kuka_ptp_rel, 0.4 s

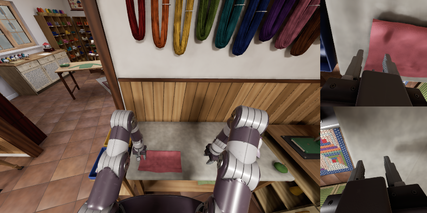R joints 26 52 -12 128 -159 -12 43, 389 -322 970, 4 5 -100, 100 0 4, 46. L joints -6 73 -27 122 6 16 -3, 431 150 898, -8 -3 -100, -5 -100 3, 46. Torso joints 828. Base. Camera 41 11 1717, 78 0 -63, 0 -100 1

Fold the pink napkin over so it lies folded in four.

L: PTP_REL {A1 0.04, A2 0.02, A3 -0.08, A4 -0.46, A5 -0.18, A6 0.52, A7 0.15}
